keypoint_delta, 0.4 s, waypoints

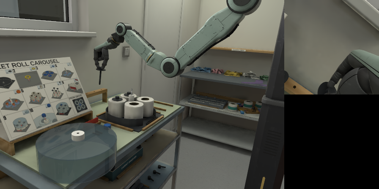R -237 202 1284, -10 99 6, -85 -12 51, 4, tips 19 39 148, 21 71 150, 8 54 76, -13 51 68. Base. Camera 1342, 1 27 96, 100 -5 0

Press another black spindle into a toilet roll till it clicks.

R586492459476497513484494508t502516495i503485494m500500500r500501500 B500500500
